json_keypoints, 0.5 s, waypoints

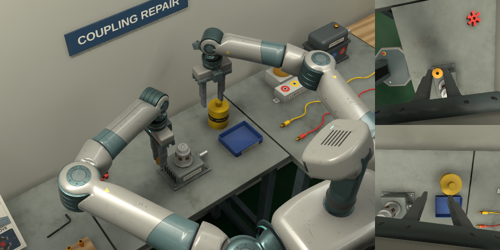R 745 -60 165, 0 -1 -100, 0 -100 1, 57. L 594 217 157, 0 0 -100, 99 11 0, 29. Base. Camera -372 579 1394, 62 -30 -72, -46 -89 -3
{"right": {"points": [745.2, -59.3, 284.9, 745.3, -21.7, 164.7, 745.1, -98.4, 165.2]}, "left": {"points": [593.4, 217.5, 276.7, 618.2, 220.0, 156.8, 569.6, 214.6, 156.6]}, "base": [0.0, 0.0, 0.000]}

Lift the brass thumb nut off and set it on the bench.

{"right": {"points": [658.9, 75.1, 302.2, 658.9, 113.1, 182.1, 658.7, 36.4, 182.3]}, "left": {"points": [552.9, 337.9, 194.5, 562.8, 339.3, 74.5, 542.9, 337.1, 74.5]}, "base": [0.1, -0.1, 0.000]}
